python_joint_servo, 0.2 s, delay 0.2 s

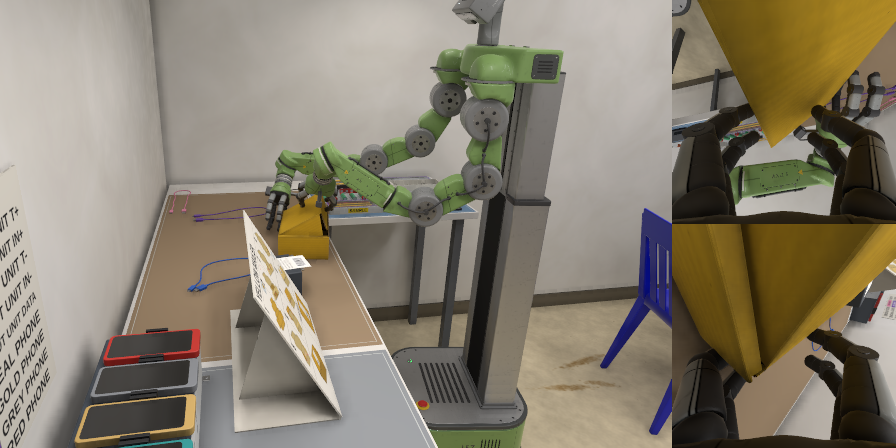R joints 6 29 24 40 83 -105 -60, 663 -63 851, 16 76 -63, -2 64 76, 51, tips 18 -34 147, 18 33 146, -18 33 147, -18 -33 146. L joints -8 -5 51 75 85 -125 -116, 525 -26 939, 13 -67 -73, 99 1 17, 62, tips 18 38 147, 18 -40 146, -18 -38 146, -18 38 147. Torso joints 670. Base. Camera 534 1557 1464, -5 -93 -35, -100 4 3
right.servo_j([0.102, 0.508, 0.411, 0.691, 1.455, -1.830, -1.048])
right.gripper.move(0.051)
right.move_thumb(0.018, -0.034, 0.147)
right.move_index(0.018, 0.033, 0.146)
right.move_middle(-0.018, 0.033, 0.147)
right.move_ring(-0.018, -0.033, 0.146)
left.servo_j([-0.135, -0.081, 0.888, 1.305, 1.482, -2.189, -2.026])
left.gripper.move(0.062)
left.move_thumb(0.018, 0.038, 0.147)
left.move_index(0.018, -0.040, 0.146)
left.move_middle(-0.018, -0.038, 0.146)
left.move_ring(-0.018, 0.038, 0.147)
torso.move(0.670)
base.move(0.000, 0.000, 0.000)

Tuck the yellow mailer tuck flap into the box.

right.servo_j([0.101, 0.510, 0.389, 0.715, 1.453, -1.827, -1.039])
right.gripper.move(0.049)
right.move_thumb(0.019, -0.032, 0.147)
left.servo_j([-0.130, -0.089, 0.900, 1.230, 1.489, -2.171, -2.069])
left.gripper.move(0.045)
left.move_index(0.018, -0.030, 0.146)
left.move_middle(-0.018, -0.038, 0.147)
torso.move(0.672)
